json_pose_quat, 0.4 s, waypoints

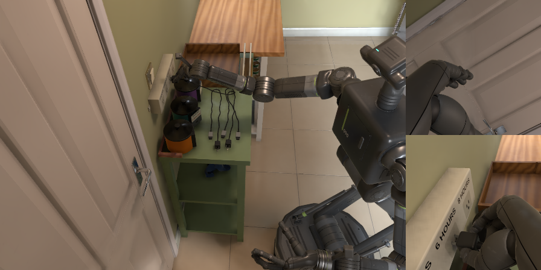R 643 -589 1089, 65 -23 -73, -34 -94 0, 10, tips 15 30 124, 16 63 125, 7 45 63, -10 43 56, -22 42 51. L 476 300 1141, 55 -82 16, -83 -56 -2, 96, tips 15 12 123, 21 -106 124, 4 -106 125, -13 -107 122, -28 -104 102. Base. Camera 675 698 2056, -7 -68 -73, -98 18 -7
{"right": {"position": [0.643, -0.589, 1.089], "rotation": [0.061, 0.916, -0.159, 0.364], "gripper": 0.010, "thumb": [0.015, 0.030, 0.124], "index": [0.016, 0.063, 0.125], "middle": [0.007, 0.045, 0.063], "ring": [-0.010, 0.043, 0.056], "little": [-0.022, 0.042, 0.051]}, "left": {"position": [0.476, 0.300, 1.141], "rotation": [0.350, 0.569, -0.310, 0.677], "gripper": 0.096, "thumb": [0.015, 0.012, 0.123], "index": [0.021, -0.106, 0.124], "middle": [0.004, -0.106, 0.125], "ring": [-0.013, -0.107, 0.122], "little": [-0.028, -0.104, 0.102]}, "base": [0.000, 0.000, 0.000]}

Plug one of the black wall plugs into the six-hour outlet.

{"right": {"position": [0.658, -0.591, 1.089], "rotation": [0.056, 0.914, -0.172, 0.364], "gripper": 0.000, "thumb": [0.020, 0.065, 0.107], "index": [0.022, 0.028, 0.106]}, "left": {"position": [0.475, 0.300, 1.141], "rotation": [0.349, 0.568, -0.310, 0.677]}, "base": [0.000, 0.000, -0.001]}
